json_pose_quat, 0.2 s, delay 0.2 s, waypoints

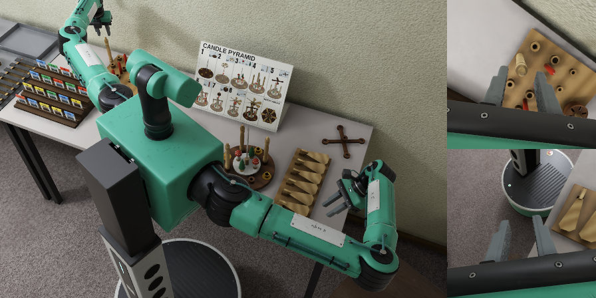R 412 -380 189, -59 36 -72, 53 85 0, 30. L 428 945 197, 14 15 -98, 72 -70 0, 36. Base. Camera -390 -718 1473, 44 46 -77, 72 -70 -1
{"right": {"position": [0.412, -0.380, 0.189], "rotation": [0.359, -0.256, -0.892, -0.101], "gripper": 0.030}, "left": {"position": [0.428, 0.945, 0.197], "rotation": [0.041, -0.917, -0.386, -0.095], "gripper": 0.036}, "base": [0.000, 0.000, 0.000]}

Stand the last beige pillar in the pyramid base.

{"right": {"rotation": [0.359, -0.255, -0.892, -0.101]}, "left": {"position": [0.430, 0.943, 0.177], "rotation": [0.043, -0.917, -0.383, -0.097]}}
